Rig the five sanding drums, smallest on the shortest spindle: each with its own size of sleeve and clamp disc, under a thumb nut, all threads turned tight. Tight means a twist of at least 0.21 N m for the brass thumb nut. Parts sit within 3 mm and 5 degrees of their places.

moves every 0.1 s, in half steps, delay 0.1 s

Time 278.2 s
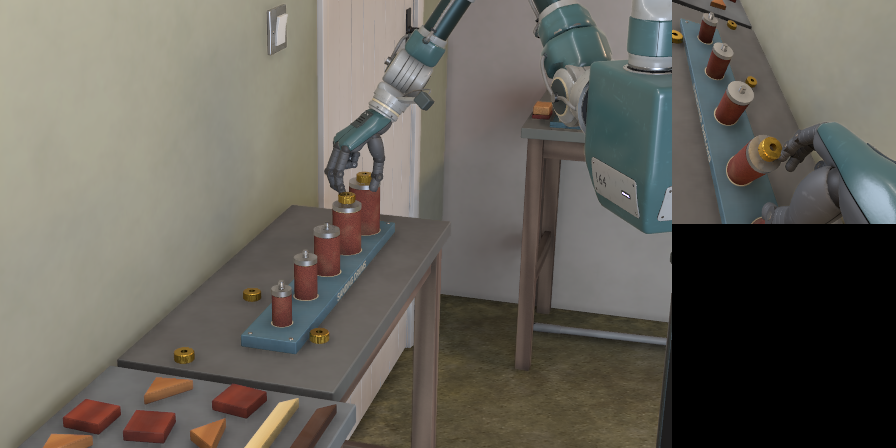C520 R517654736500600499408500460042t515517624i522574625m506576626r490540566l478539560e586539745

R524500455i502497500
R512500458i501502501
R502502452i501504501
R487504452m501508501
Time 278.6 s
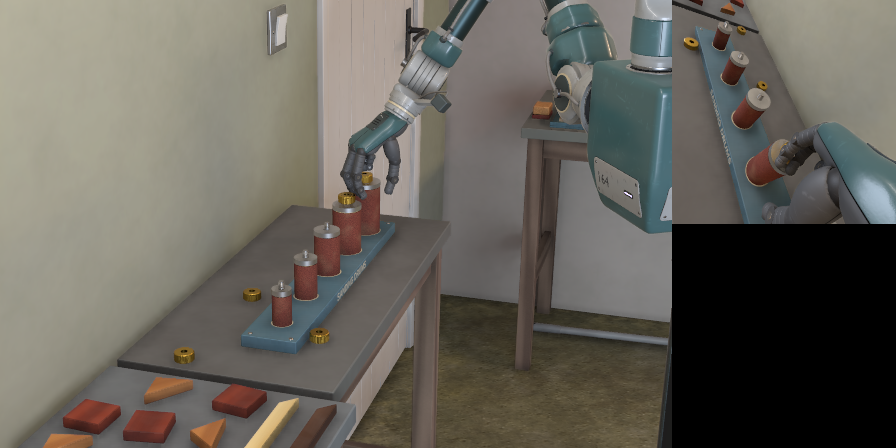C520 R520653730500600499409499460039t515517624i524572625m505569624r490540566l478539560e590539747

R467504464i500503500m501510502
R454504486m501511502
R463502516m501507501
R480500536m500502500
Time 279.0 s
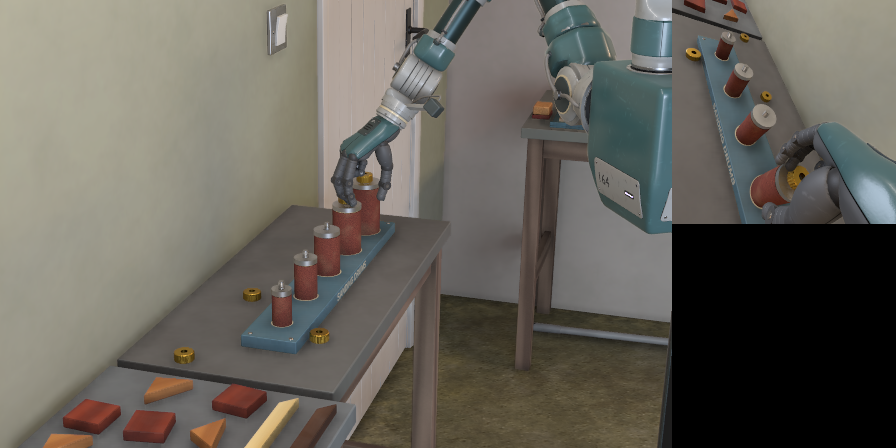C520 R513654725500600499409500459045t515517624i524576625m507580626r490540566l478539560e583540745

R489498544m499497500
R490498541m499495500
R500500539m499494500
R514500536i499494500m500498500
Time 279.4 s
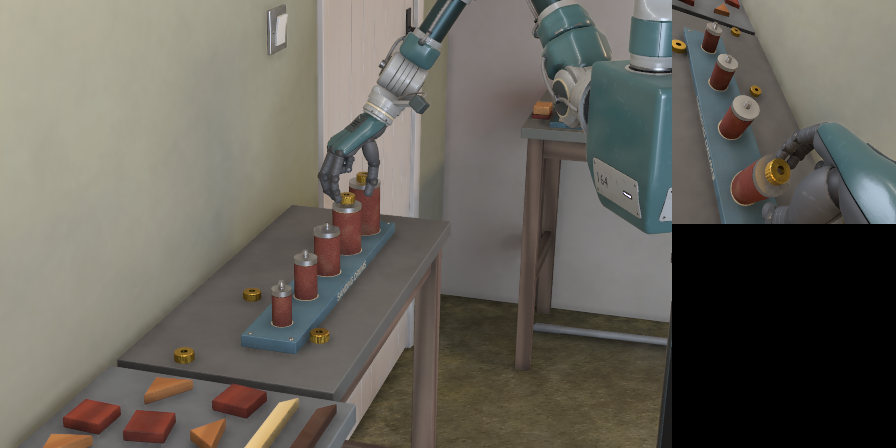C520 R510654733500600499409500459047t515517624i525582626m506576626r490540566l478539560e580539743

R534500522i499492499
R545500505i499489499
R547500481i500488499
R540498462i501489499
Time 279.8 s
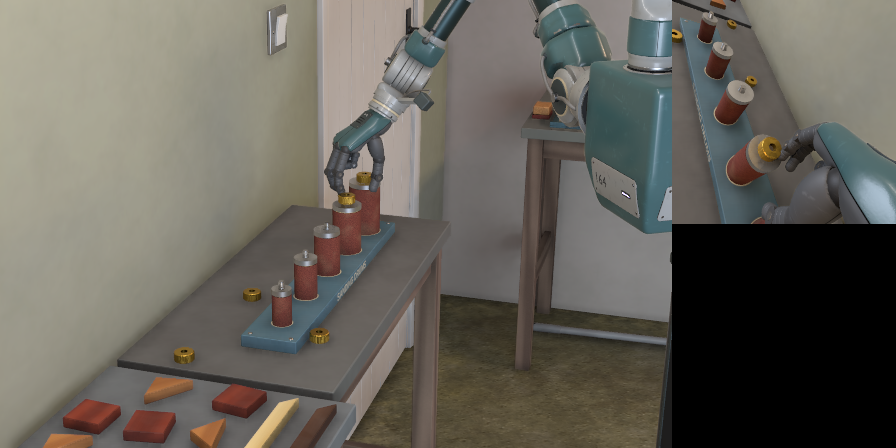C520 R517654737500600499408500460043t515517624i522574625m506576626r490540566l478539560e586539745

R526498454i502496500
R514502457i501501500
R499504452i501505501
R485504453m501507501
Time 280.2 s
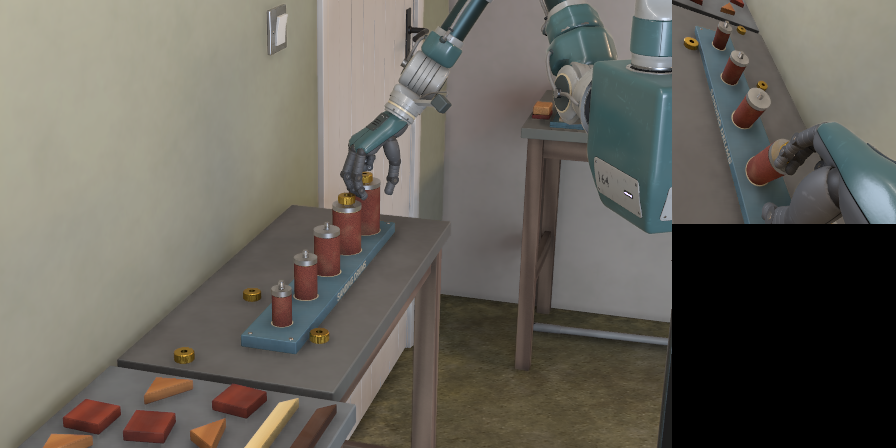C520 R521654730500600499409499460038t515517624i524571625m505569624r490540566l478539560e590540747

R467504464m501510502
R453504484i500502500m501512502
R449504508m501511502
R455502522
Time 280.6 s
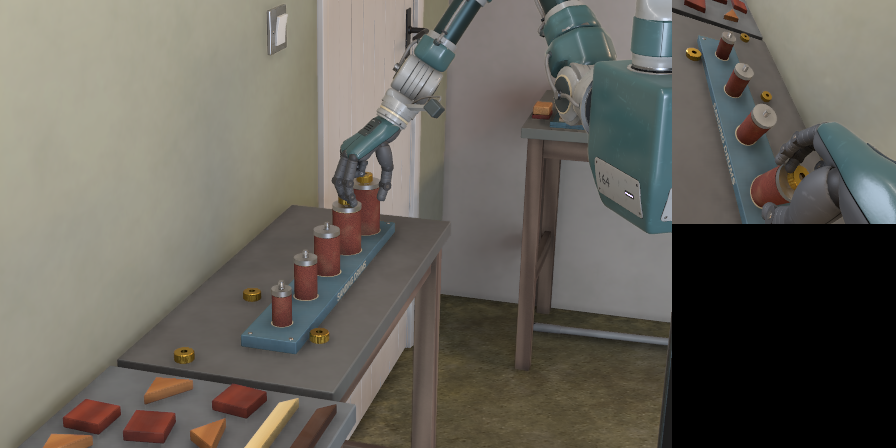C520 R513654724500600499409500459044t515517624i524575626m507578625r490540566l478539560e582540745

R475498517m500498500
Rm499496500
Rm499495500
hold
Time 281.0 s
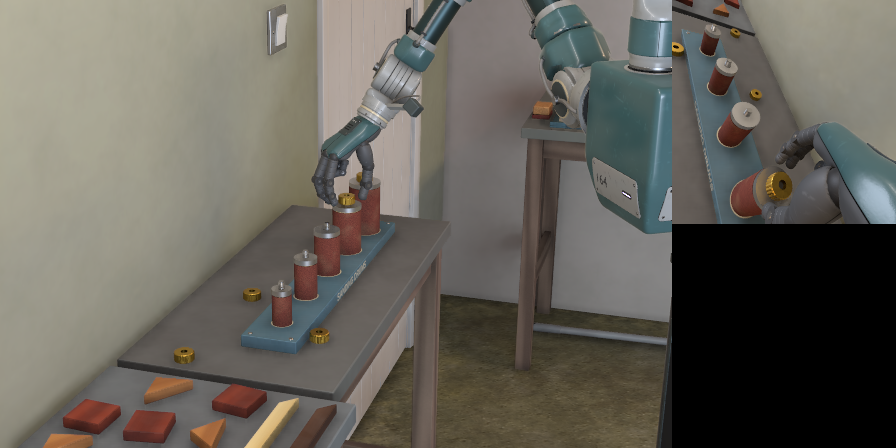C520 R508654727500600499409500459045t515517624i524576625m507578626r490540566l478539560e579540743

hold
hold
R516500504
R529498513
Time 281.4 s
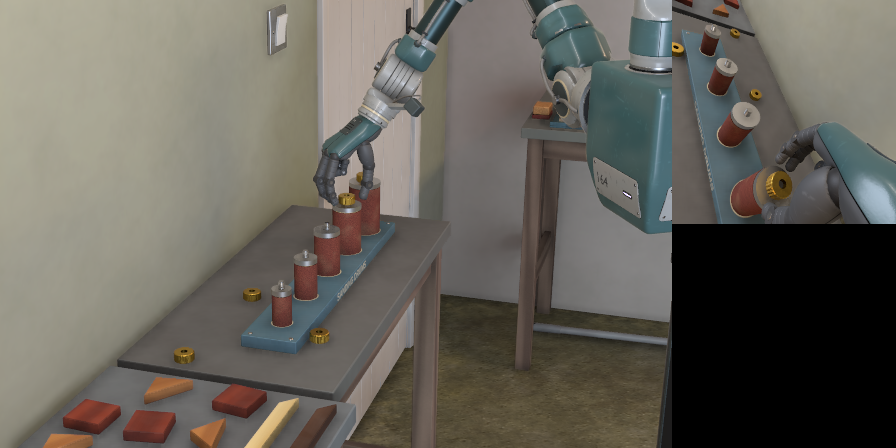C520 R509655727500600499409500459044t515517624i524576625m506576626r490540566l478539560e579540744

R518498526
R500498535m500498499
R500500539i499496500m500495499
R513500537i498493499m500498499
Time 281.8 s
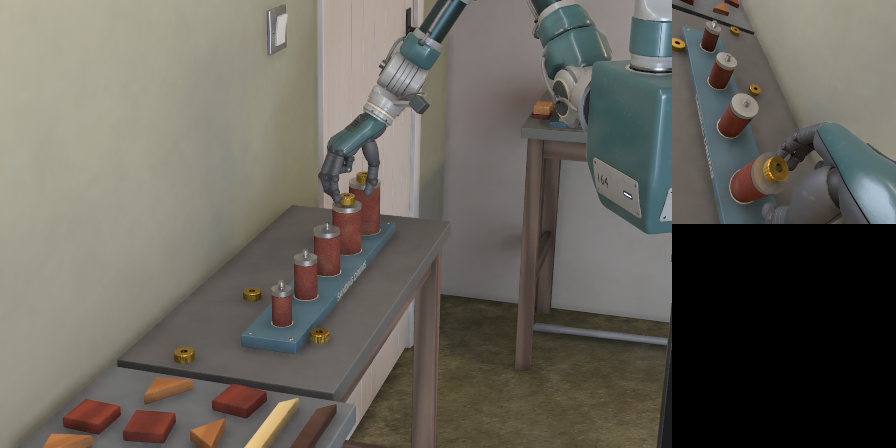C520 R510654733500600499409500459047t515517624i525583626m506576625r490540566l478539560e580539744

R532500523i498490499
R545500505i499488499
R548500483i500487499m500501500
R538498463i501490499
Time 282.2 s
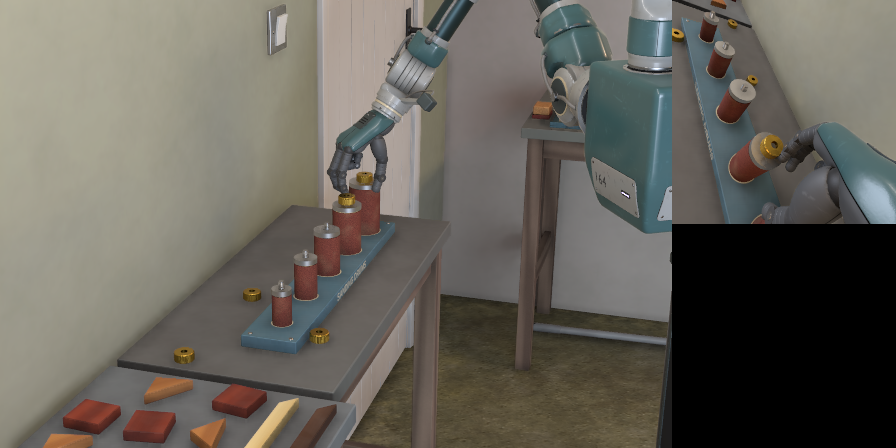C520 R517655737500600499408499460043t515517624i522575625m506575625r490540566l478539560e586539746

R524498455i501495499
R511500456i501502500
R500502453i501505501
R487504454m501506502
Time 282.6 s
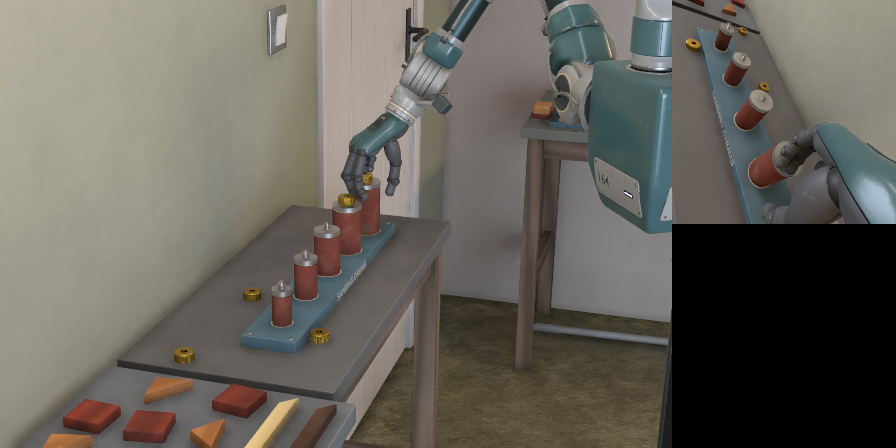C520 R520654728500600499409499459039t515517624i523573625m506570624r490540566l478539560e590540747

R466504467m501508503
R455504487m501509503
R457502526
R469500554
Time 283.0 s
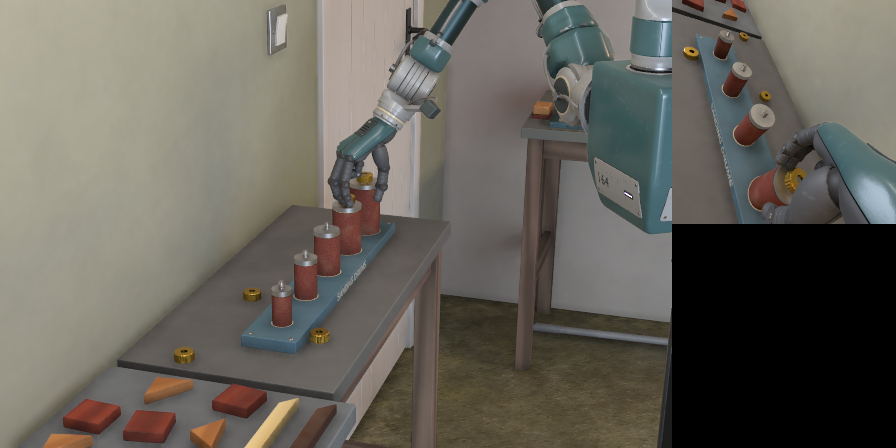C520 R512655726500600499409500459045t515517624i523575625m507579627r490540566l478539560e582540745

R487498557m500499499
R503498543i500499500m499497499
R517498532m499497499
R526500519i499492499
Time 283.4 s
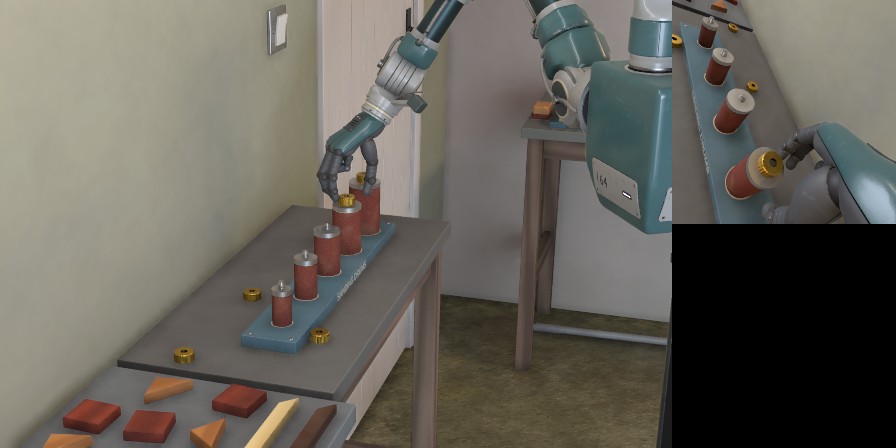C520 R511655735500600499409500459048t515517624i524583626m506577626r490540566l478539560e580539743

R534500510i499490499
R535500504i500488499m500499500
R511498507i501491499
R479498512i501496500
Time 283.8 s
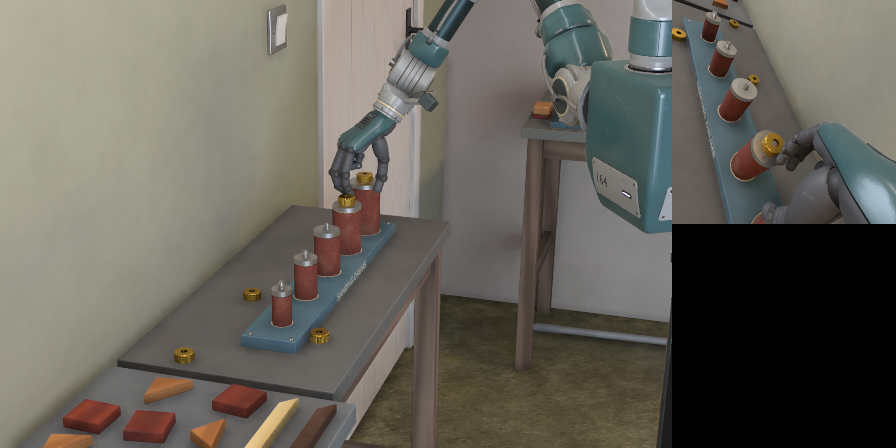C520 R516655738500600499409500459042t515517624i523572625m506576625r490540566l478539560e584539745

R454500497i500503501
R452502471
R481500458i500504500
R517498462
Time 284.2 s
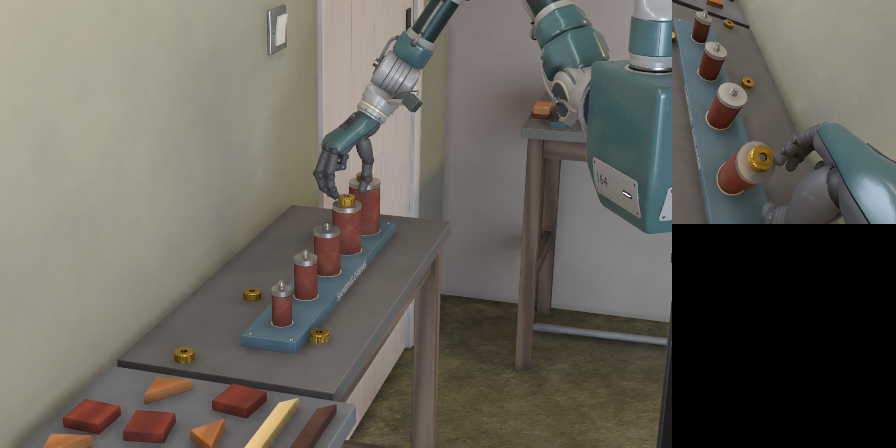C520 R508655734501600499409500459043t515517624i523575626m506576625r490540566l478539560e577540743

R526496489
R518498515
R519500524
R524500521i500491500
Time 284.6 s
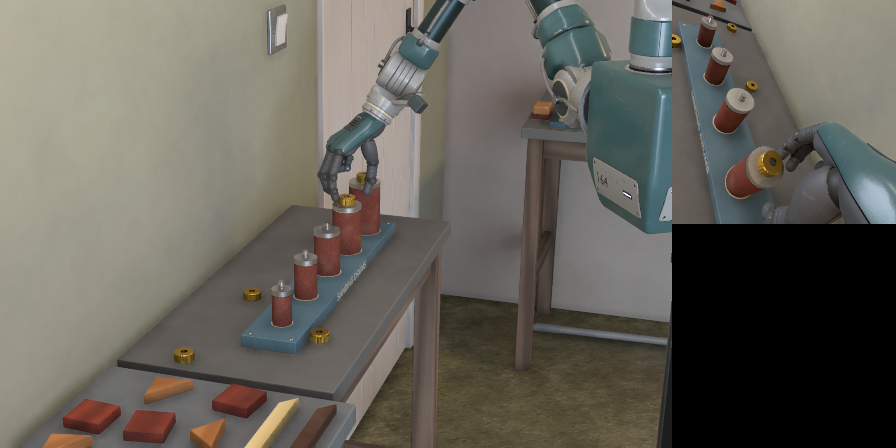C520 R511655735500600499409500459047t515517624i524583625m506576625r490540566l478539560e581540744

R533500513i500490500
R536500506i500488499
R514500508i501488499
R483500510
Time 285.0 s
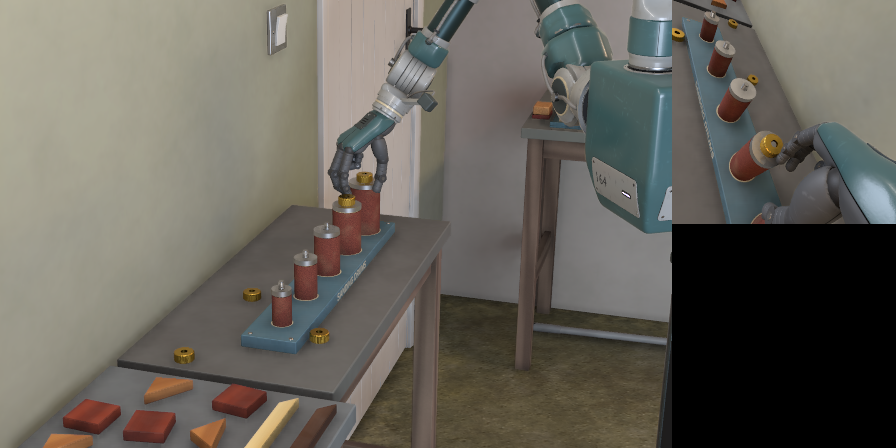C520 R515655739500600499409499459041t515517624i524571625m506576625r490540566l478539560e584539745

R456500496i500501500
R451500473i500505501
R481500460
R516498465
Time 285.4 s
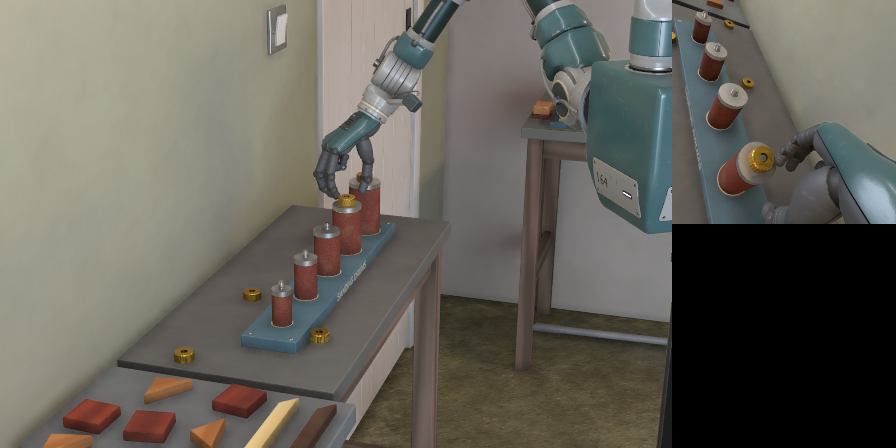C520 R508655734501600499409500459043t515517624i524575626m506576625r490540566l478539560e577540743

R526496489i500501500
R518498515
R516500523i500495499
R518500522i499492499
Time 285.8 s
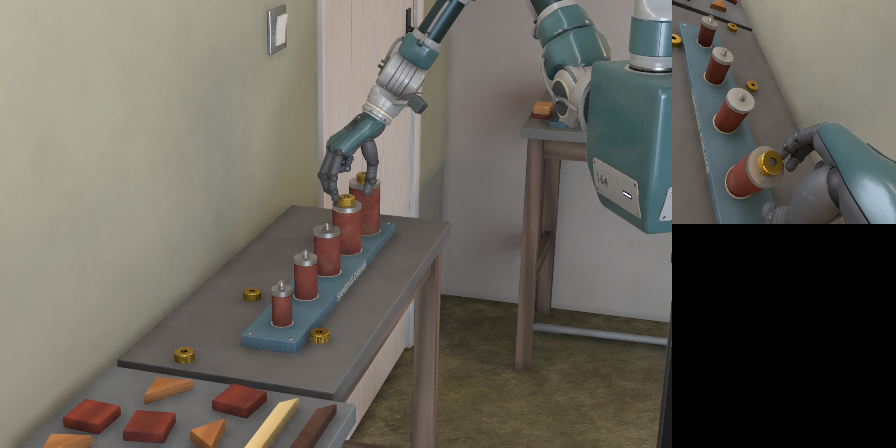C520 R511655735500600499409500459047t515517624i524583626m506576625r490540566l478539560e581540744

R507500519i500490499
R492500514i500489499
R478500495i500492499
R475500473i500499500
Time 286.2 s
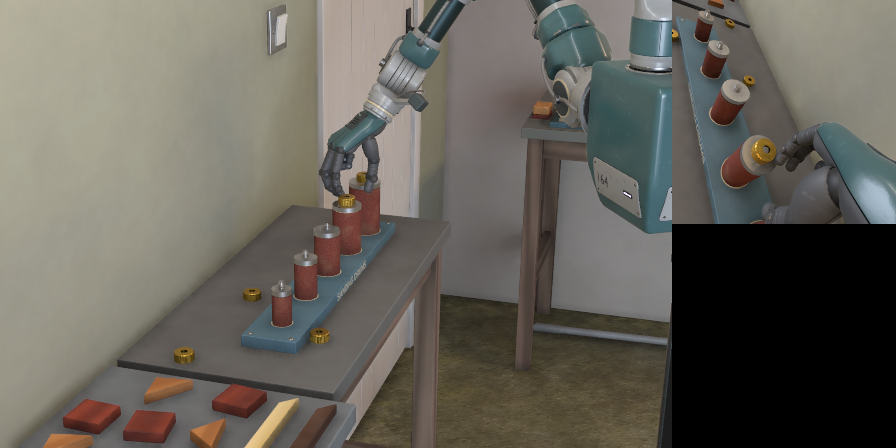C520 R510655738500600499409500459042t515517624i524572625m506576625r490540566l478539560e579540744

R488498449i500503501
R507498438i500504501
R512496453
R509498480
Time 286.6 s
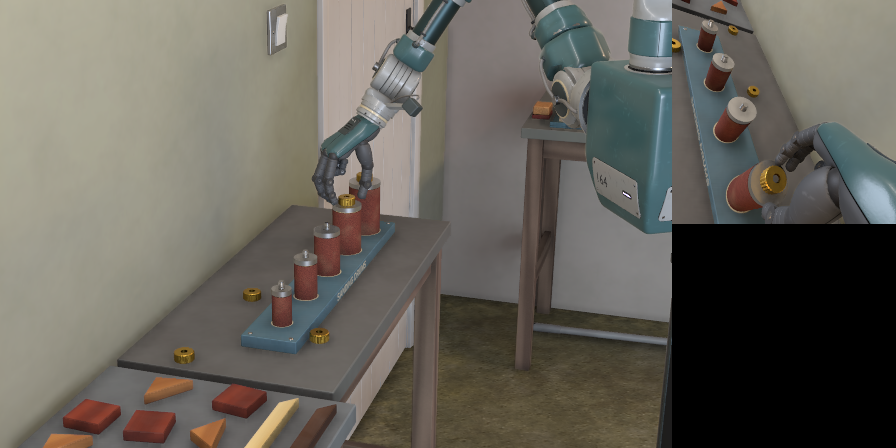C520 R509655727500600499409500459043t515517624i524575626m506576625r490540566l478539560e579541744

hold
hold
R498500501500494500500t500503500i500497500m500497500
R497500502500488500500t500505500i500494500m500495500
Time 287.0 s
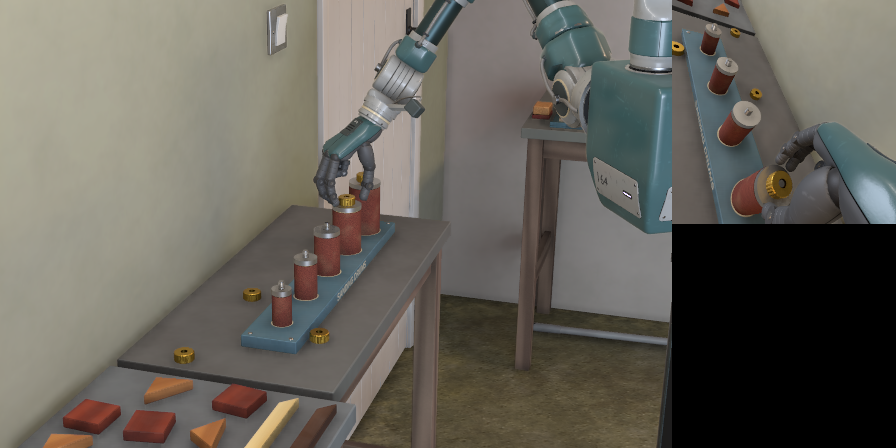C520 R509655727500600499409500458043t515518624i523575626m506575625r490540566l478539560e579541744

R497500502500482500500t500505500m500495500
R500498500500482500500t499505500i500494500m500495500e476496484
R503498498500488500500t499504500i500494500m500495500
R503498498t500504500i500494500m500495500
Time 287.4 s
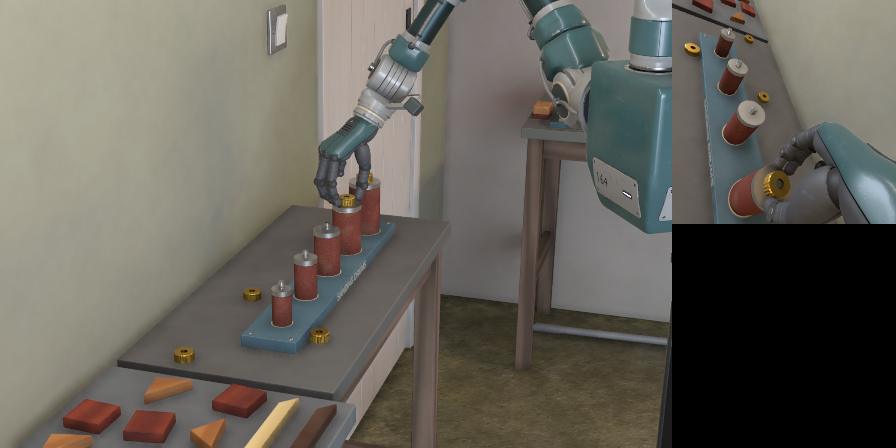C520 R508655728501600499415500448030t515523625i523567626m506569625r490540566l478539560e575539741

Rt500505500i500494500m500495500
Rt501500500i500494500m500495500
R502500499500510500500t500499500i500499500m500494500
R502500499500524500500t501514497i499493498m500495498r500500499l501500499
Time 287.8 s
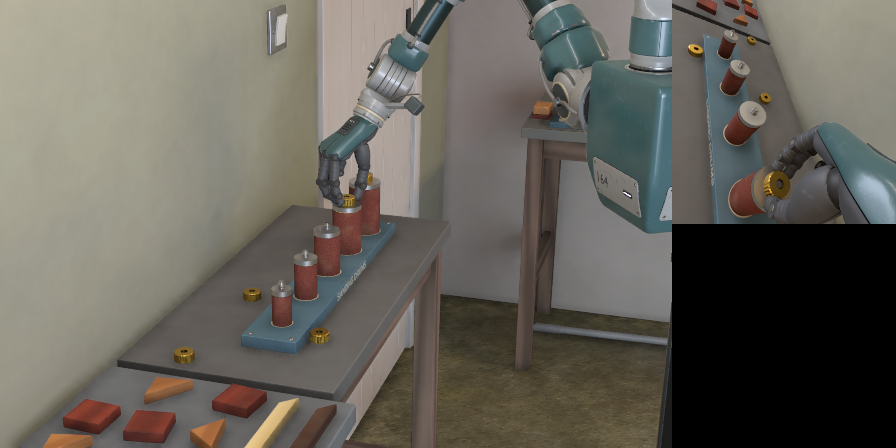C520 R508655728501600499414500450025t515523625i524563626m506564626r490540566l478539560e575540741

R503500501501550502500t502528491i498488495m500491495r500500497l501500497
R504498500502572499500t503531489i498486495m500490494e571552579
R502496499502574499500t503528491i498487496r500500497e565574585
R500496500502564499500t504525492i497486495m499489495r500500497l501500497
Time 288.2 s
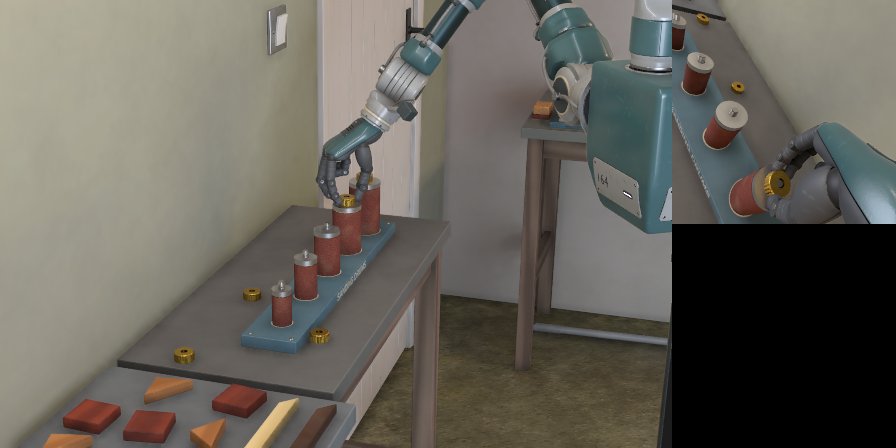C520 R508655728501600499401500490021t512528624i525563626m507564625r490540563l479539557e587549755

R500496500503556501500t507523493i497487496
R501498502503554501500t509527491i497487495m499488495r500500497
R501498502502554499500t510530489i497485494m499486494r500500497l500500498
R501496502502556499500t512533487i497484494m499484493l500500498
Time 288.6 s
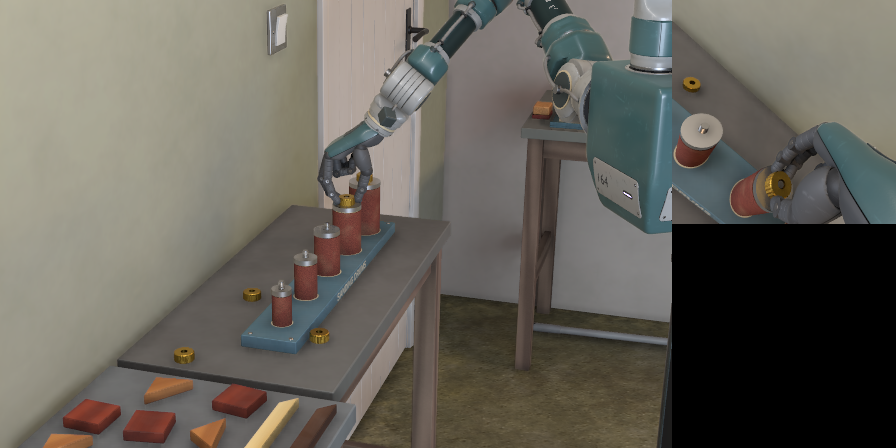C520 R507655727500600498404500528020t509528624i525561625m506564625r490540560l479539554e588560762

R502496503502556499500r500501497l500501498e473530509
R504496502502556499500t514533487i496485494
R503498501502554499500m500486494l500501499
R502498499502554499500e457542503
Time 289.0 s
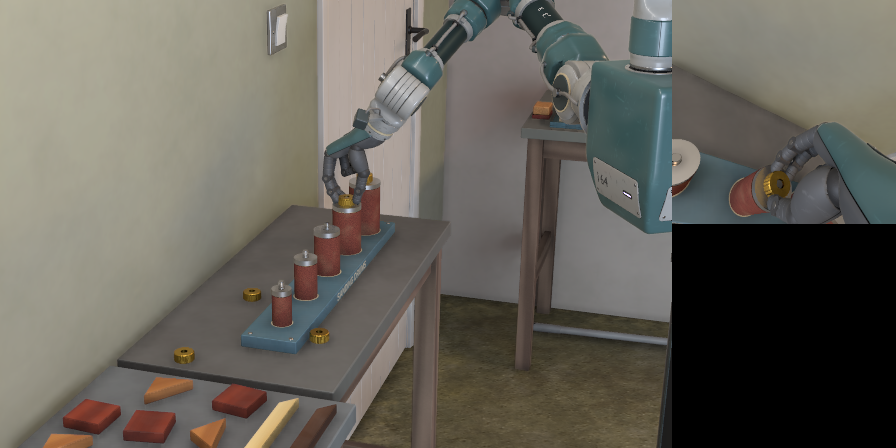C520 R507655728500600498422501563020t513527624i524562625m505563625r490541557l479540552e581568764

R503498501502554499500i497483493m500487494r499501499l500501499
R503498501502552499500
R503498501502540499500
R503498501502524499500t512534486r500501499l500501500
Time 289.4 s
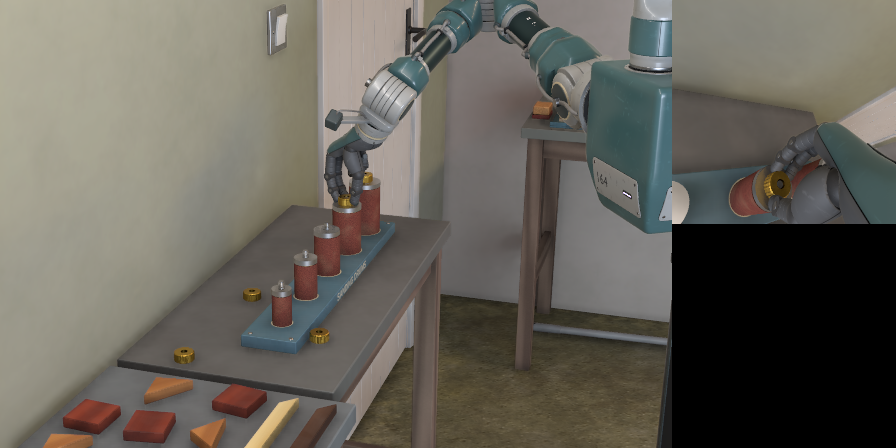C520 R507655728500600499448501585020t511527624i525561625m505563625r490542557l479541551e573573763

R503496501502512499500
hold
hold
R503496501500518500500
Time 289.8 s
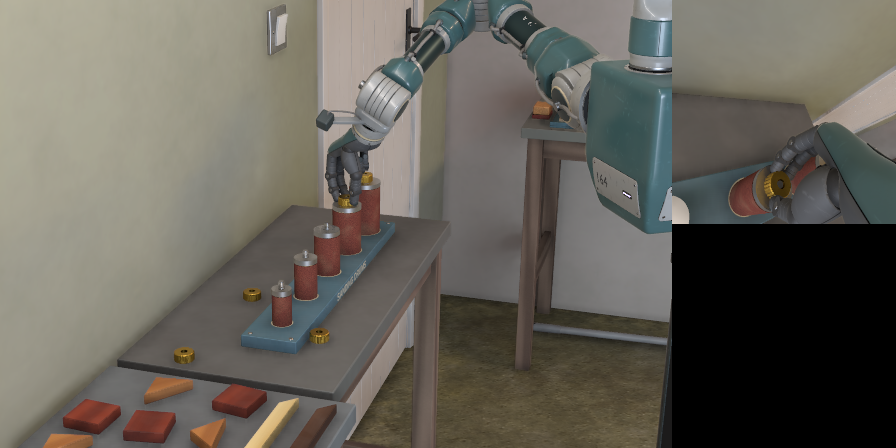C520 R507655728500600499452501588020t511527624i525561625m505563625r490542556l478542551e571572762

R503496501500534500500t515534485i495483493m500486493
R504498500502528499500
hold
R504496500500504500500
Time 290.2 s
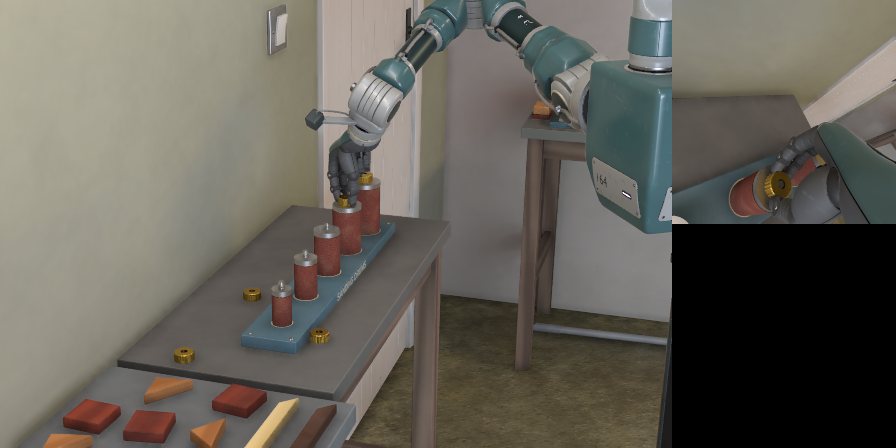C520 R507655728500600499467501594020t511528624i524562625m505564625r490542556l478542551e567570759

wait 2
Rt513526491i497487495m500488495
R505494501t505509498i499495499m500496499
R505492501t500499500i500501500m500501500
R503490501t500499500i500501500m500501500
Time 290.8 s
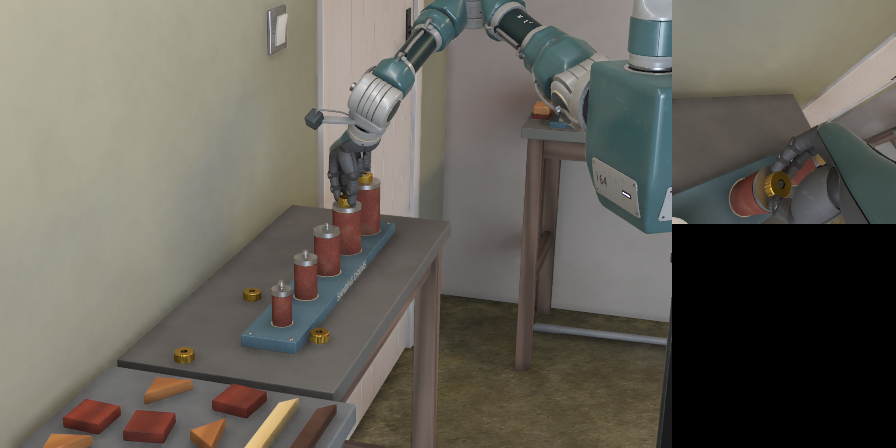C520 R507655728500600499467501595023t511526624i525563626m506564625r490542556l478542551e568570759

R503482498t500499500i499502500m500502500
R500474496500498500500t500499500i500502500m500503500
R486472480500488500500t501496500i500506500m500506500r500499501l500499501
R469474465500476500500t502491500i500511500m500511500r500497503l500500503
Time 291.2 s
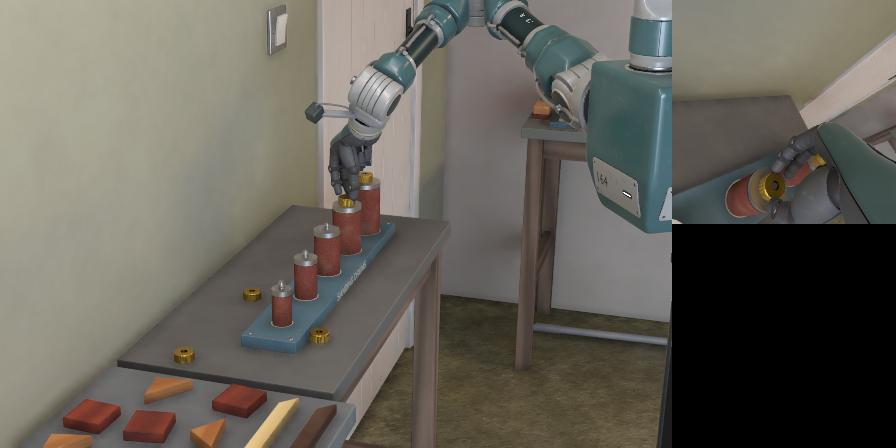C520 R507651728500600499467501594027t511524624i524565626m506567625r490542556l478542551e568568759

R458484450500468500500t503490500i499513500m500512500r500498506l501498505
R453496445500464500500l500499503
R451508443500462500500r500500503l501498505
R450514444499462503500t501499500m501501500r500500502
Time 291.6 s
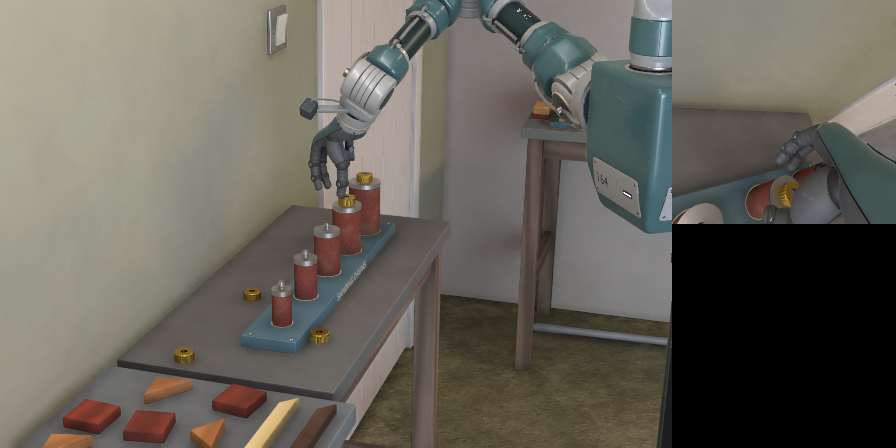C520 R498649718501600499446501584049t514515624i524578626m506579625r490540562l478540555e561563751

R451518443499462503500r500500502l501499503
R451520443499462503500r500500502l500500502
R451524443498462501500r500500502
R450528444498462501500r500500502
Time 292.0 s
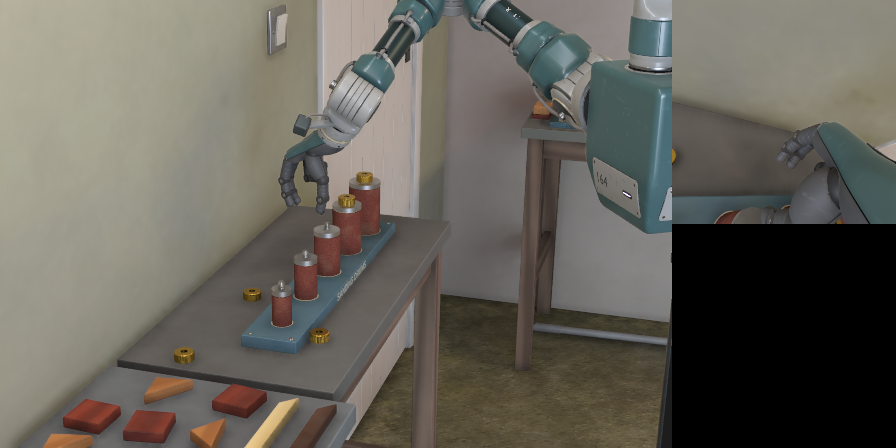C520 R487653707500600500426500567050t515514624i524579626m507580625r490540564l479539559e552563744

R451532443498462501500
R451536443499462503500
R451544443499462503500
R451550446498462501500
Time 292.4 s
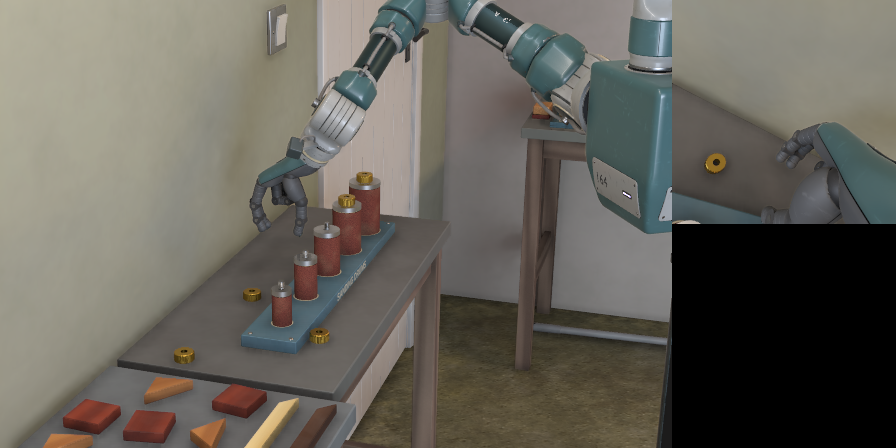C520 R477660695500600500410500544050t515514624i524579626m507580625r490540566l478539560e543565736

R457558451498466501500
R466562460498472501500
R480552475499482503500
R491534489
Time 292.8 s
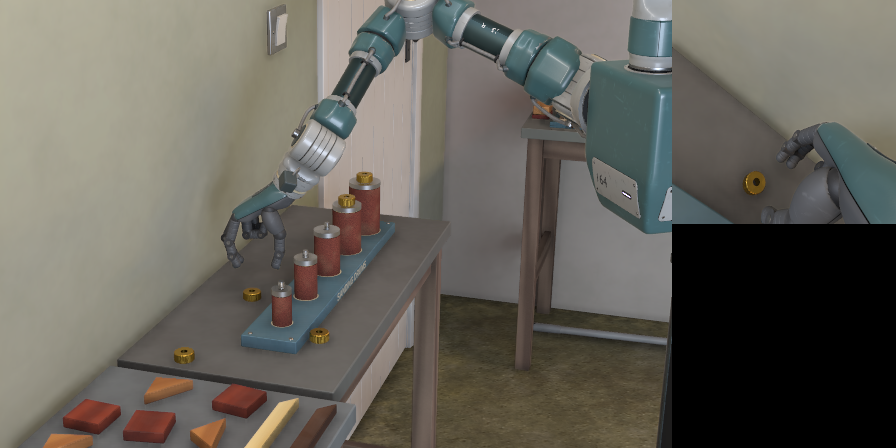C520 R468672686500600499403500523050t515514624i524579626m507580625r490540566l478539560e535572729

R501516497
hold
hold
R503498501500500500500
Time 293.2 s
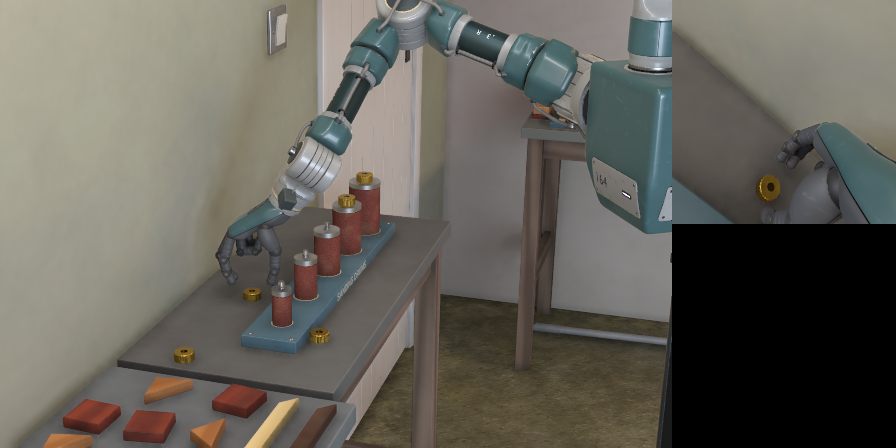C520 R468676685499600499402499522050t515514624i524579626m507580625r490540566l478539560e535574728

hold
hold
R502498499
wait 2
R502496499
hold
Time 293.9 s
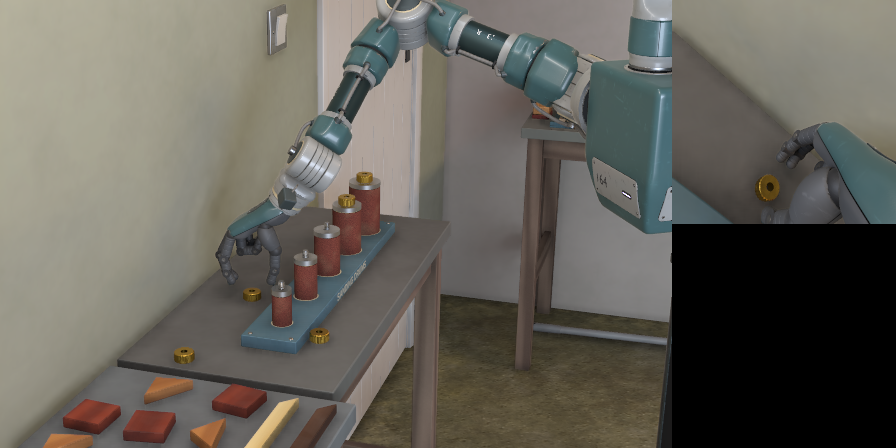C520 R467675686499600499402500522050t515514624i524579626m507580625r490540566l478539560e535574728

hold
hold
R502508499t500505500i500495500m500495500
R502518499
R503524498t500505500i500494500m500495500
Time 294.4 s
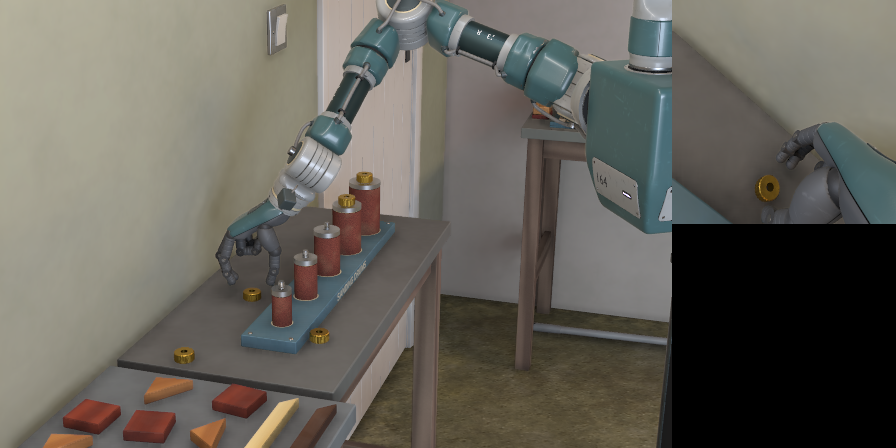C520 R467677686499600499402500522044t515517624i524576626m507576625r490540566l478539560e534575728

R503522498t500504500i500494500m500495500
R503518498t500504500i500494500m500495500
R502512499i500494500m500495500
Rt500504500i500494500m500495500
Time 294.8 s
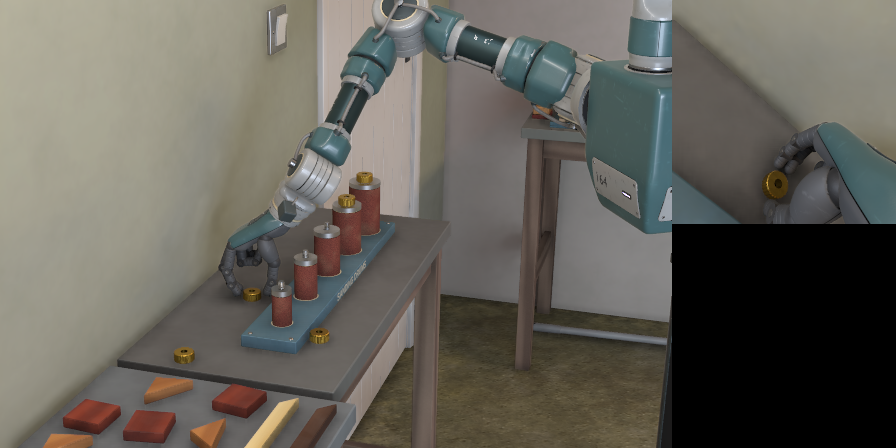C520 R467681686499600499402500522033t515522624i524569626m507570625r490540566l478539560e533577727

Rt500504500i500494500m500495500
Rt500504500i500494500m500495500
R503500498t500504500i500498500m500495500
Rt500499500m500495500
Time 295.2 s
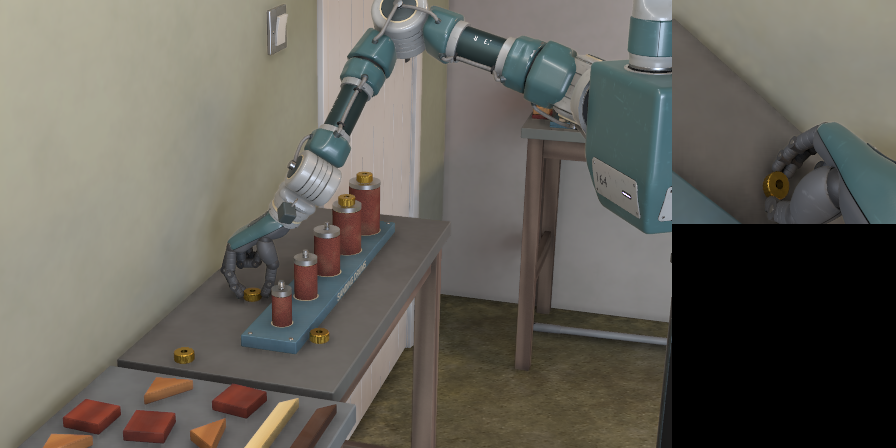C520 R467681686499600499402500522025t515524625i524564626m507564625r490540566l478539560e533577727

Rm500498500
Rt501507499i499494499m500498499
Rt501514497i499492498m499497498r500500497l501500497
Rt501511498i499494499m500498499
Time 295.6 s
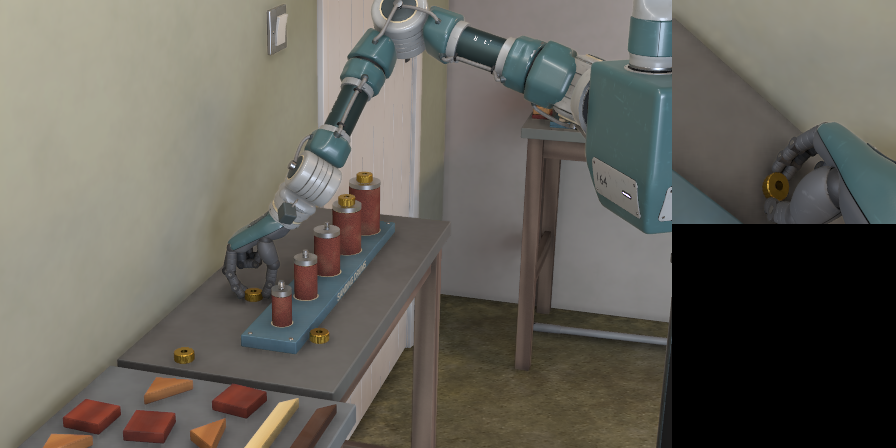C520 R467681686499600499402500522024t515524625i524563626m506563625r490540565l479539559e533577727

R502498499t501511498i499494498m500497499r500500497
R502490499t501512498i499493498r500500497l501500497
R502476499
R515452505500492500500t501512497m500496498r500500497
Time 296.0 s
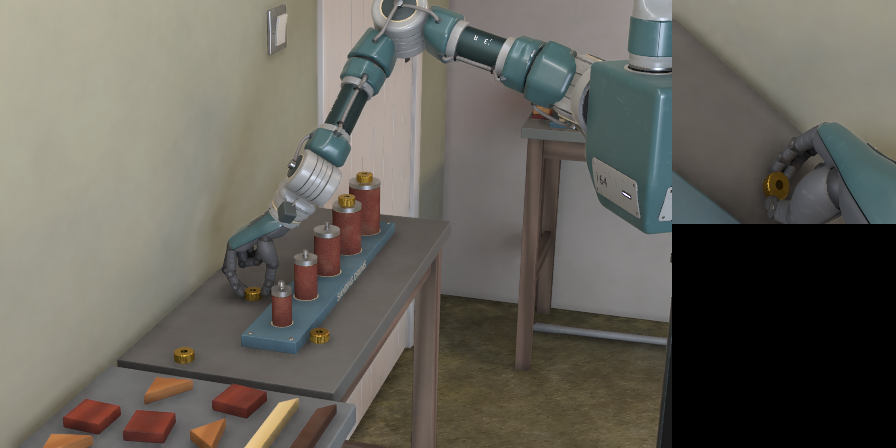C520 R467680686499600499402500521023t515525625i524563626m507563625r490540561l479539555e533576728

R533428515500480500500r500501497l500500498e546452545
R550416526500470500500t501513497i499492497l500500498
R561418531500464500500t501514496i498491497m499495498r500501498l500500498
R566426532500460500500t501515496r500501498l500501498
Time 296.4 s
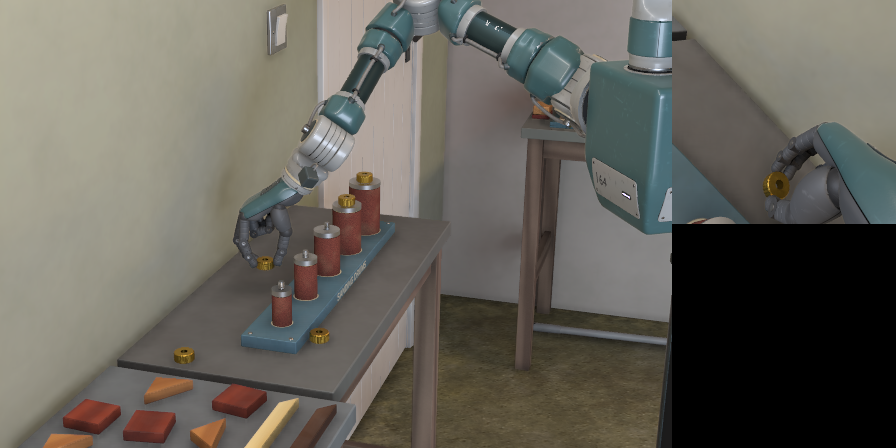C520 R476664690499600499400499503023t515525624i524563626m507563625r490540558l479539553e546567740

R565434531500458500500
R565442531502458499500r499501499e587472555
R565450531501460497500r499501499l500501499e585466540
R563460530499462498500e579466530
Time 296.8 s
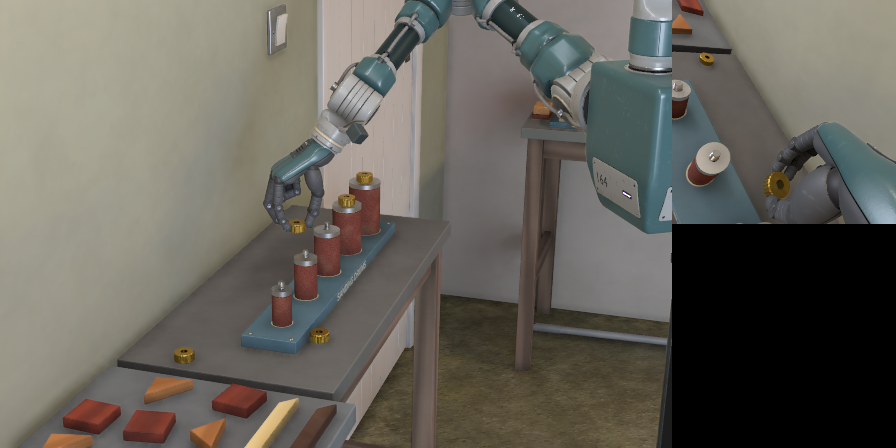C520 R489653697500600499404499474022t515526624i524563626m506563625r490541557l479540552e564561753

R559474528500464500500e568470520
R547492523502470499500
R531510512502480499500
R515516505
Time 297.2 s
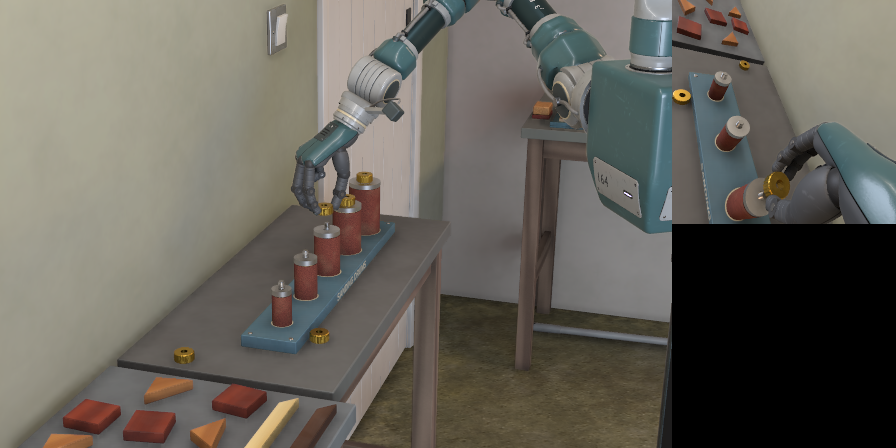C520 R498650701500600499411499454022t515526624i524563626m506563625r490542556l478541551e575557756

R507512500
hold
hold
hold
hold
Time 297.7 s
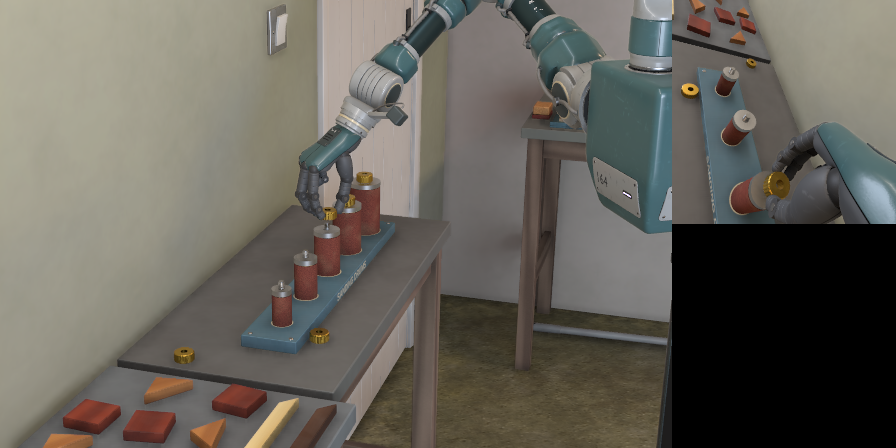C520 R499652701500600499412500453022t515526624i524563626m506563625r490542556l478541551e575558756

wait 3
R502502499
R501506497502500499500
R499508498
R501508497502500499500
R502510499
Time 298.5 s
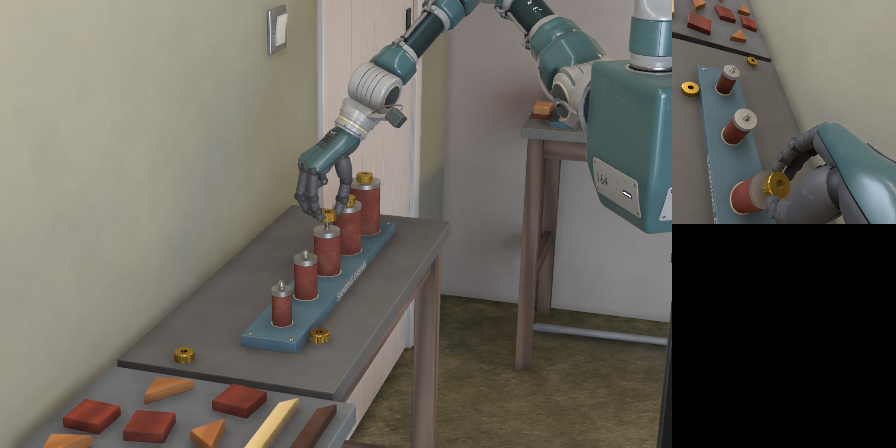C520 R498653702501600500412501453022t515526624i524563626m506563625r490542556l478541551e573559756

R503510498
R503508498500500500500
R503508498
R503506498
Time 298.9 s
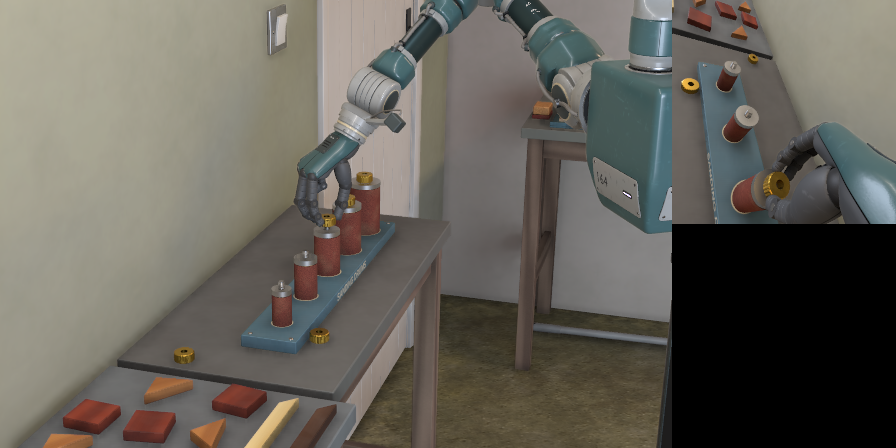C520 R499655702501600500412501453022t515526624i524563626m506563625r490542556l478541551e572560757

hold
hold
R520500506498500501500t500511498i499493498m500496499r500501500
R533498513498500504500t500504499i500497499m500499499
